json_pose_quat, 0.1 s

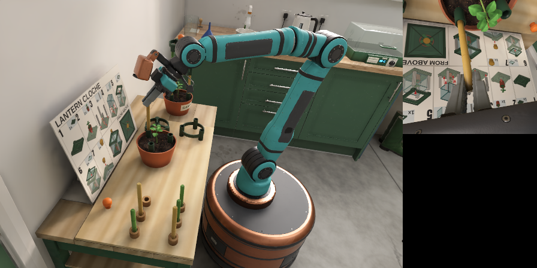R 546 248 236, 57 29 -77, -46 89 0, 10. Camera 282 994 675, 7 -81 -58, -98 -15 10
{"arm": {"position": [0.546, 0.248, 0.236], "rotation": [0.332, -0.222, 0.913, 0.079], "gripper": 0.010}}

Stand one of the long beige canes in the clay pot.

{"arm": {"position": [0.547, 0.248, 0.228], "rotation": [0.331, -0.222, 0.914, 0.078], "gripper": 0.000}}
